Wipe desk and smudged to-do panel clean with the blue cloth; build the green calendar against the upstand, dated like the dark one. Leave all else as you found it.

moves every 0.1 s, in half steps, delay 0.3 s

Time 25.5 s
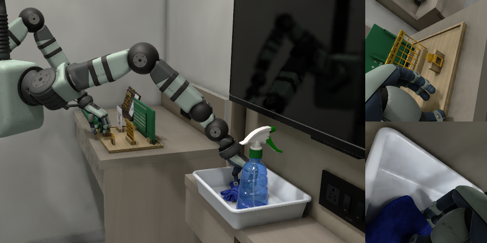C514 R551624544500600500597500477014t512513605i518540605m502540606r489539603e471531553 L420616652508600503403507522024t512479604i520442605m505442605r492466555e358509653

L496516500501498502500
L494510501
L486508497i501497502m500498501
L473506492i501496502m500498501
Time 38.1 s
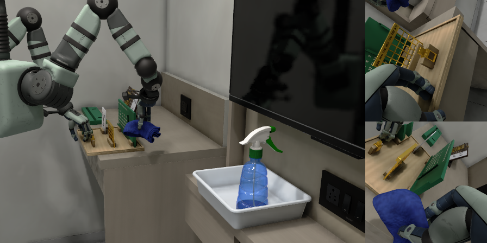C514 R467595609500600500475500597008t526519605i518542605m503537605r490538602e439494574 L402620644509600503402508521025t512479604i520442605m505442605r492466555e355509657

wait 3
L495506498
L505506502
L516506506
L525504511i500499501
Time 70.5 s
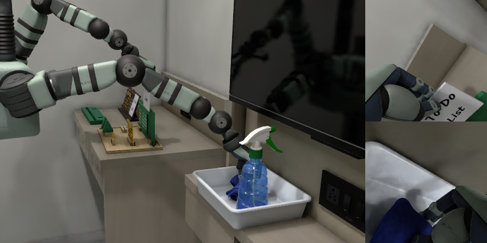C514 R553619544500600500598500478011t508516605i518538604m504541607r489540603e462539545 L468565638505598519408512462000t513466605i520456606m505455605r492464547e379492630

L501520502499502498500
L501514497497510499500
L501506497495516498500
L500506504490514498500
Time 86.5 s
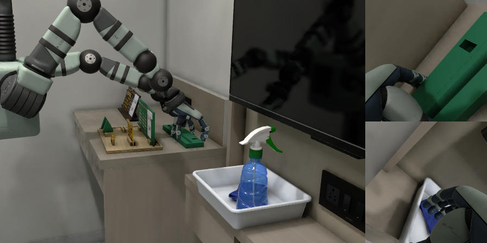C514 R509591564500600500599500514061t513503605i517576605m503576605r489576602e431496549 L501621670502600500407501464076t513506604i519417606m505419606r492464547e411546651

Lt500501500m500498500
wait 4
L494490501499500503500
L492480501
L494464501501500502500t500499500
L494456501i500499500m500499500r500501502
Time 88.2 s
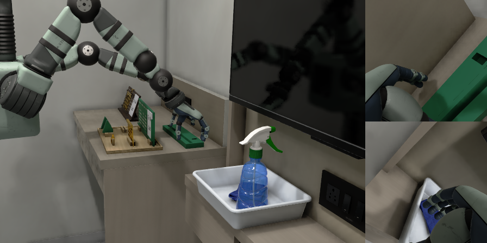C514 R509591564500600500599500514061t513503605i517576605m503576605r489576602e431496549 L500609670500600500407500464081t513509604i520412605m505413606r492467554e410538650

hold
L495500502
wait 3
L480476500499490498500t499495501i500502501m500503501
L462454499498480496500t499491501i500506501m500507501
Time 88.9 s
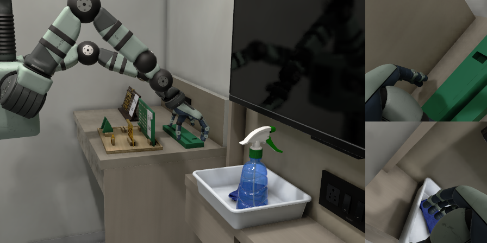C514 R509591564500600500599500514061t513503605i517576605m503576605r489576602e431496549 L500610670500600500407500464081t513509604i520412605m506412605r492466555e410538650

L446428495499472492500t499489500i500509500m500510500
L432416495499466492500t500488500i500511500m500511500
L426410495499460492500t500490500i501509500m500511500
L421416495499456492500t500489500i501509500m500511500
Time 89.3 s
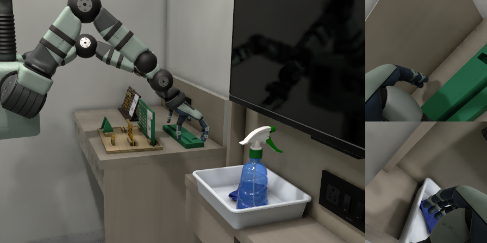C514 R509591564500600500599500514061t513503605i517576605m503576605r489576602e431496549 L496604670502600499411501455075t513503605i519417606m506416606r492466555e407531651

L410428494498450490500t500489500i500510500m500511500
L399442494497446488500t500490500i500510500m500512500
L392464493497442488500t500497500i500506500m500505500
L389484492497438488500t500497500i500505500m500505500
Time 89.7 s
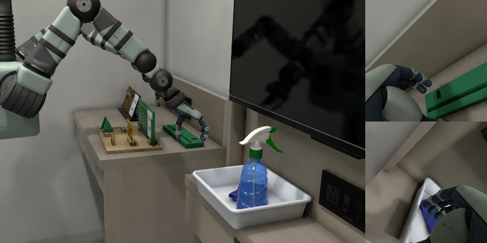C514 R509591564500600500599500514061t513503605i517576605m503576605r489576602e431496549 L481586669509600500428507431049t512491605i520429606m506429605r492466555e396512651

L389504492496438486500t500501500i500502500m500501500
L391520491496438486500t501494499i500504499m500504499
L394538492497440488500t500499500i500502500m500501500
L396554491497442488500t500497500i500503500m500502500
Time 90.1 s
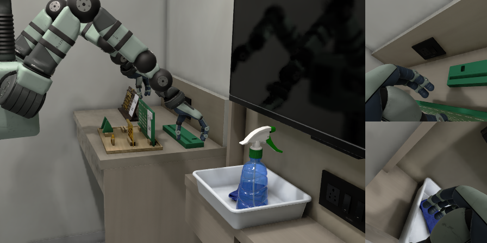C514 R509591564500600500599500514061t513503605i517576605m503576605r489576602e431496549 L459579667519598503463510408034t512484605i520437606m506438606r492466555e385500648

L405566492498446490500t499500500i500501500m500499500e527512477
L414568492498452490500i500500499e533518477
L432556495499460492500i500499500e531522486
L450542496498472495500
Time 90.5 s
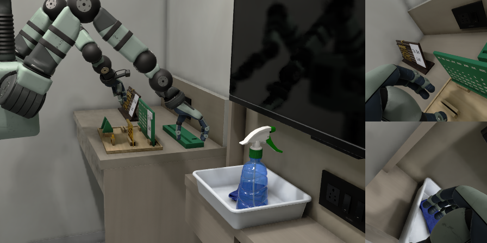C514 R509591564500600500599500514061t513503605i517576605m503576605r489576602e431496549 L438588665526596510504509401029t513482604i520440606m506440605r492466555e383498646

R498498501 L473524499498484496500
L488508499
hold
hold
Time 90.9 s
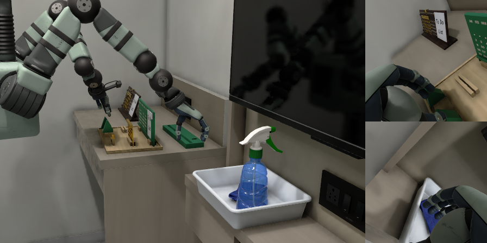C514 R509591564500600500599500514061t513503605i517576605m503576605r489576602e431496549 L425599664528595515529507405030t512482604i520439605m506439605r492466555e389502643

hold
hold
L498500501
L500500500
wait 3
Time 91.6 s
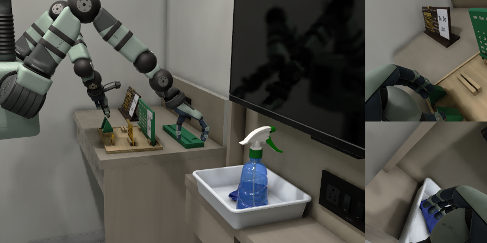C514 R509591564500600500599500514061t513503605i517576605m503576605r489576602e431496549 L425599664528595516530507405030t512482604i520439605m506439605r492466555e390502643

L498518501
L498536501501500502500
L498544501
L497542499
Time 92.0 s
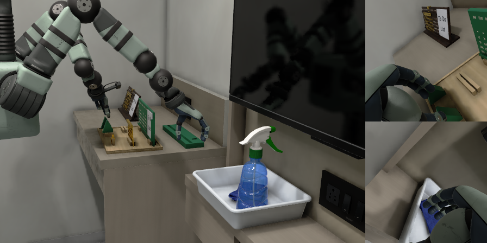C514 R509591564500600500599500514061t513503605i517576605m503576605r489576602e431496549 L425600664528595516530507405030t512482604i520439605m506439605r492466555e390502643

L497540499
L496534500
L496520502
hold
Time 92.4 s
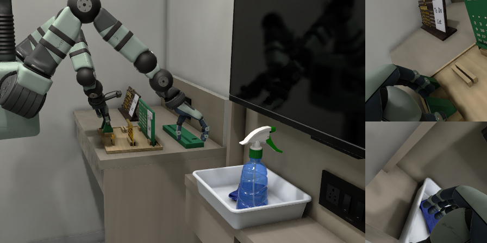C514 R509591564500600500599500514061t513503605i517576605m503576605r489576602e431496549 L425609664527595516530508405030t512482604i520439605m506439605r492466555e396508642

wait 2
Lt500497500i500504500m500503500
Lt500496500i500506500m500505500
hold
Lt500496500i500506500m500505500
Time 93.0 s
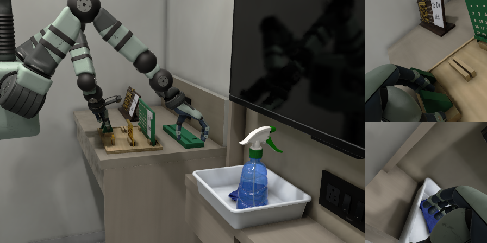C514 R509591564500600500599500514061t513503605i517576605m503576605r489576602e431496549 L425612664527595516530508405030t512482604i520439605m506439605r492466555e399512642

Lt500496500i500506500m500505500
Li500506500m500505500
Lt500497500i500506500m500505500
Li500501499m500505500
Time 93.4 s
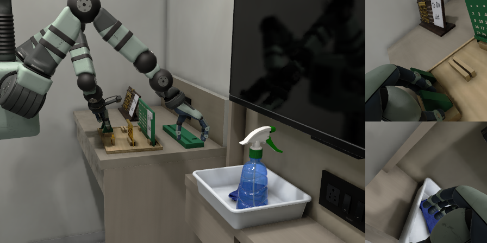C514 R509591564500600500599500514061t513503605i517576605m503576605r489576602e431496549 L425612664527595516530507405021t512478604i520445606m506444605r492466555e399512642

Lt500501500m500505500
L499500498t501497499i499504499m500501499
Lt501492498i499506499m499502498r500500499
Lt501487497i499508499m499503498r500500497
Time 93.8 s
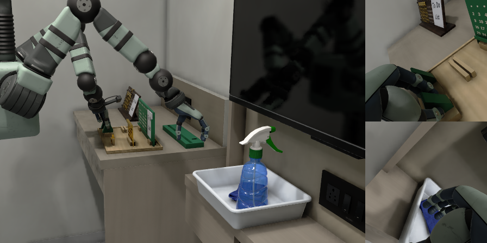C514 R509591564500600500599500514061t513503605i517576605m503576605r489576602e431496549 L425612665527595516530508405014t512476605i520450606m506449605r492466555e399512642

L498488501t501487497i499507498
L498468501m500504499
L497452499i498508497m500505498r500500498
L496448500r500500498
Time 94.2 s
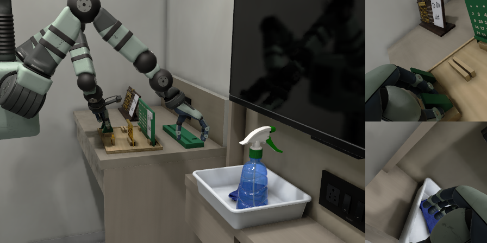C514 R509591564500600500599500514061t513503605i517576605m503576605r489576602e431496549 L425612664527595516530508405012t512475604i520451606m505450605r492466554e399512642

L496460500r500500498
L498478501
Lr500500498
hold
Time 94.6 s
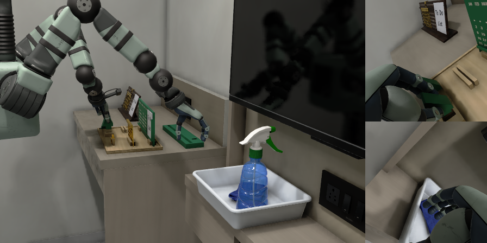C514 R509591564500600500599500514061t513503605i517576605m503576605r489576602e431496549 L425604664527595516530507405012t512475604i520451606m505450605r492466551e393506642

hold
R497494499 L497496499r500499499
R497486499e503490501 L497488499e504492505
R497474499e504478500 L498476501e504480505
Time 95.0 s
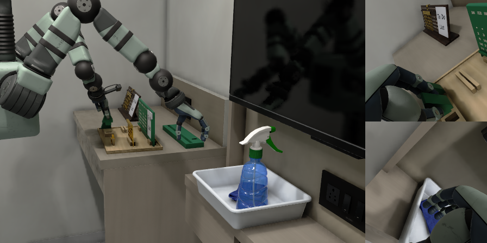C514 R509591564500600500599500514061t513503605i517576605m503576605r489576602e431496549 L425601664527595516530507405012t512475604i520451606m505450605r492466549e391504642

R498462501e504466500 L498464501e503466503
R496452502e500458500 L497452499r500499499e498456501
R496444502e498454501 L496446500e494450501
R496446500e498456501 L496448500e496452502
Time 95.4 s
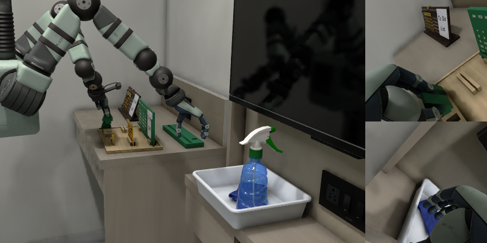C514 R509589564500600500599500514061t513503605i517576605m503576605r489576602e431494549 L425599664527595516530507405012t512475604i520451606m505450605r492465548e391501642

R497452499e503458501 L498454501e500458500
R500456500e505460502 L500456500e503458501
R500456500e505460502 L498456501e503458501
R497456499e503460503 L497456499e501458502
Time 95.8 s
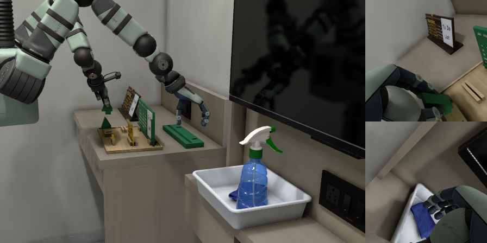C514 R509578564500600500599500514061t513503605i517576605m503576605r489576602e430484548 L425589664527595516530507405012t512475604i520451606m505450605r492464547e390492642

R496458500e503460503 L496458500e503460501
R496458502e505462502 L496458500e504460500
R498456501e504460500 L498456501e503458501
R498456501e504460500 L498458501e503460501
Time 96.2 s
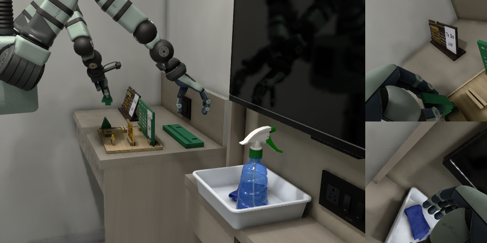C514 R509569564500600500599500514061t513503605i517576605m503576605r489576602e430475548 L425579664527595516530507405012t512475604i520451606m505450605r492464547e390482642

R497456499e503460501 L498458501e503460501
R496456500e503460503 L497458499e503460501
R497456499e503460503 L497456499e503460501
R498460501e508462503 L497460499e504462500
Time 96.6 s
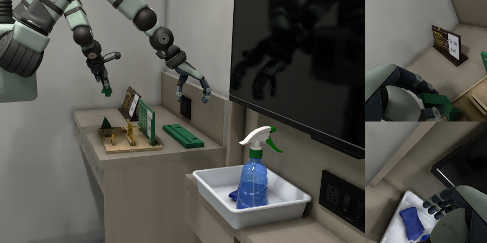C514 R509560564500600500599500514061t513503605i517576605m503576605r489576602e430466548 L425570664527595516530507405012t512475604i520451606m505450605r492464547e390473642

R498470501e511468504 L498472501e512470501
R498484501e510482502 L498486501e509484500
hold
hold
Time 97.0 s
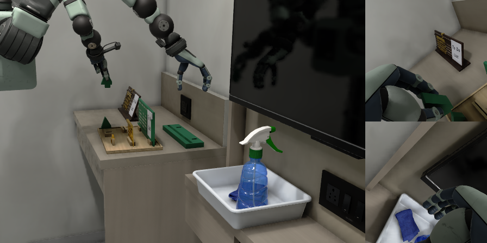C514 R509551564500600500599500514061t513503605i517576605m503576605r489576602e430457549 L425562664527595516530507405012t512475604i520451606m505450605r492464547e391465642

R496496500
hold
hold
B502497496
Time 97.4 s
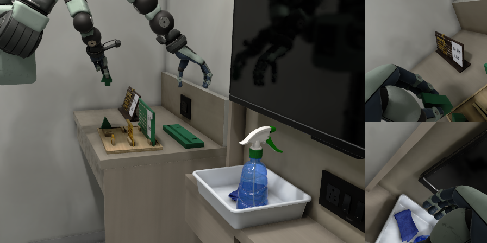C514 R509550564500600500599500514061t513503605i517576605m503576605r489576602e431455549 L425561664527595516530507405012t512475604i520451606m505450605r492464547e392463642

B505488486
B511475471
Lt503489497i499508497m500504499r500499500 B515462457
B520452445
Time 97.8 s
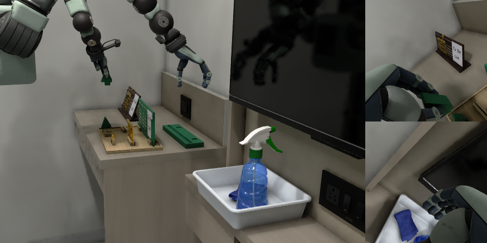C514 R509550564500600500599500513061t513503605i517576605m503576605r489576602e431455548 L426560664527595516530507405012t512475604i520451606m505450605r492464547e392463642

B522445438
L498496495 B524440432
B523439430
B522441432
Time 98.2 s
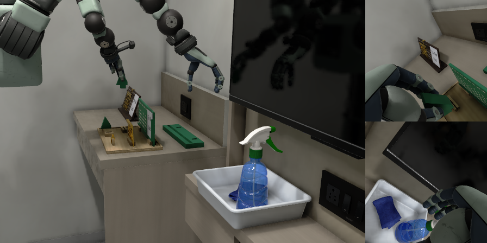C514 R518550537500600500600500502061t513503605i517576605m503576605r489576602e440455529 L447560646529595512519507402012t512475605i521452606m506450606r492464547e411463627

B521445436
B519452445
B516461455
B511473469
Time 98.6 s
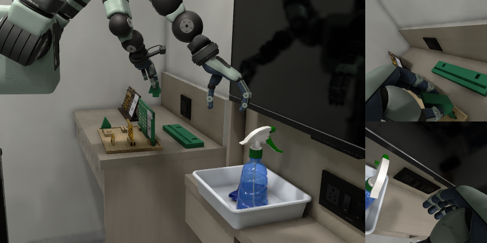C514 R528550485500600500598500482061t513503605i517576605m503576605r489576602e449454494 L480560606530595507499507400012t513475605i521452606m506450606r492463547e440462596

B506486484
hold
hold
hold
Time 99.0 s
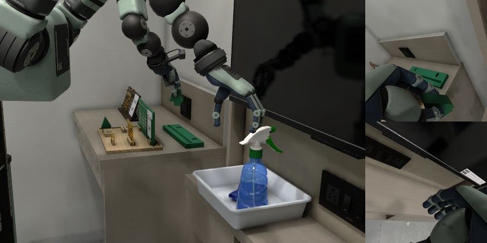C514 R529550448500600501595500469061t513503605i517576605m503576605r489576602e451454470 L497560575531595503486508401012t513475605i521452606m506450606r492463547e456462572

hold
hold
hold
hold
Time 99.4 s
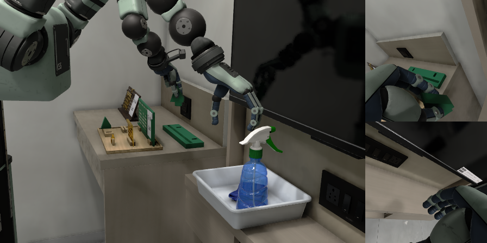C514 R527549450500600500595500469061t513503605i517576605m503576605r489576602e451454469 L497560576531595502486507401012t513475605i521452606m506450606r492463547e457462570

hold
hold
hold
L504514524500494500500
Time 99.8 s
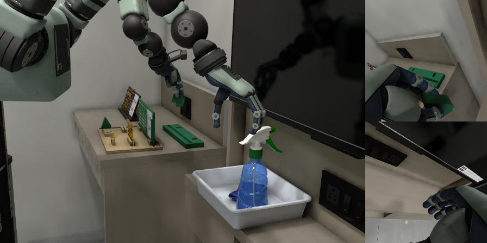C514 R528550447500600500595500469061t513503605i517576605m503576605r489576602e451455468 L497560574531595503485508401012t513475605i521452606m506450606r492463547e457462570

L509530551498488501500i497509497
L514548577498484501500
L518558595497480499500
L520562605497478499500
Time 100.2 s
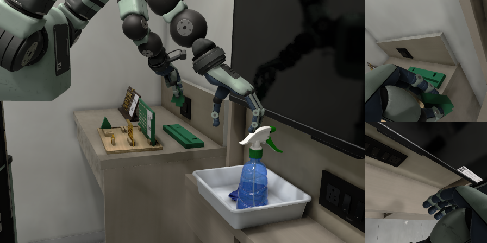C514 R528550448500600500595500469061t513503605i517576605m503576605r489576602e451455468 L498561577531595503487508401012t513475605i521452606m506450606r492463547e458463571

L520562605498476501500
L519562603498476501500
L519562603498476501500
L519562603497478499500
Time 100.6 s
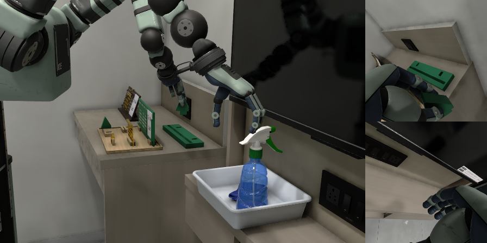C514 R528550448500600500595500469061t513503605i517576605m503576605r489576602e451455468 L502573595530595506500506400012t513475605i519451606m506450606r492463547e466471581

L519562603497478499500
L519562603497478499500
L520560600498476501500
L519560599498476501500
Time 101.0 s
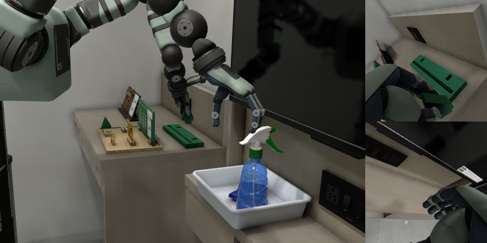C514 R528550448500600500595500469061t513503605i517576605m503576605r489576602e451455468 L506586617528596509517504402012t513475605i519451606m506450606r492463547e471483592

L518558597498478501500
L516548581499482498500
L510534559499488498500
L504516529499494498500
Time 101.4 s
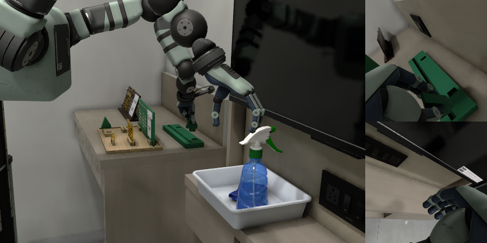C514 R528550448500600500595500469061t513503605i517576605m503576605r489576602e451455468 L510599638526596512534503406012t513475605i519451606m506450606r492463547e474498601

hold
hold
hold
L499498498
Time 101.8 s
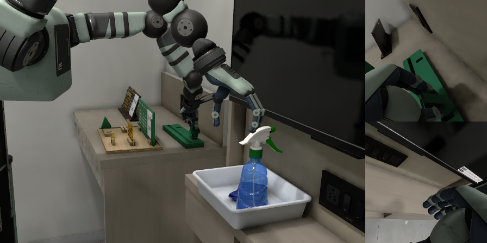C514 R528550448500600500595500469061t513503605i517576605m503576605r489576602e451455468 L513607651525596514543502410012t513475605i519451606m506450606r492463547e475509605

Lt501489497m499503498
L499500498502500504500
L500500496505500511500
L501498493507500516500
